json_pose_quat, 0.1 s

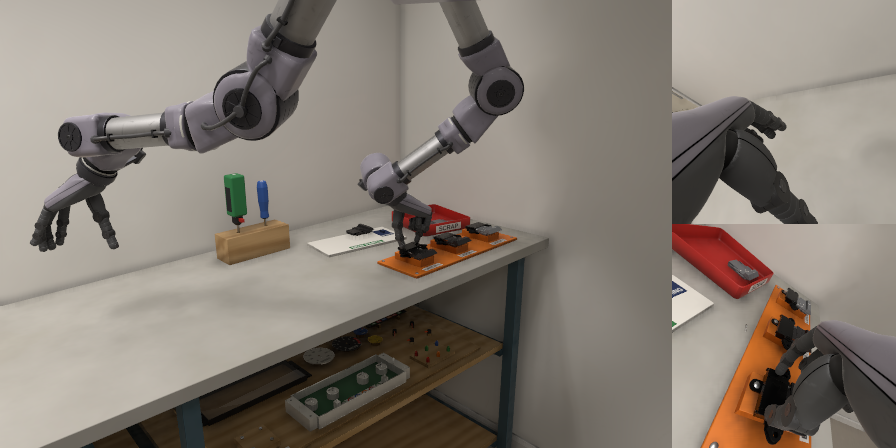R 51 -459 859, -1 -4 -100, -77 -64 3, 23, tips 14 20 125, 23 71 125, 5 45 63, -12 43 55, -28 40 51. L 623 5 996, 0 0 -100, -100 0 0, 96, tips 15 12 123, 26 -105 124, 5 -106 125, -16 -106 122, -40 -102 103. Base. Camera -12 842 1298, 18 -94 -29, -98 -18 -3
{"right": {"position": [0.051, -0.459, 0.859], "rotation": [0.019, 0.906, -0.423, 0.001], "gripper": 0.023, "thumb": [0.014, 0.020, 0.125], "index": [0.023, 0.071, 0.125], "middle": [0.005, 0.045, 0.063], "ring": [-0.012, 0.043, 0.055], "little": [-0.028, 0.040, 0.051]}, "left": {"position": [0.623, 0.005, 0.996], "rotation": [0.000, -0.707, 0.707, 0.000], "gripper": 0.096, "thumb": [0.015, 0.012, 0.123], "index": [0.026, -0.105, 0.124], "middle": [0.005, -0.106, 0.125], "ring": [-0.016, -0.106, 0.122], "little": [-0.040, -0.102, 0.103]}, "base": [0.000, 0.000, 0.000]}

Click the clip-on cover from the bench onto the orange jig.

{"right": {"position": [0.050, -0.460, 0.856], "rotation": [0.011, 0.906, -0.423, 0.005], "gripper": 0.008, "thumb": [0.015, 0.032, 0.122], "index": [0.022, 0.061, 0.123], "ring": [-0.012, 0.043, 0.056], "little": [-0.027, 0.040, 0.051]}}
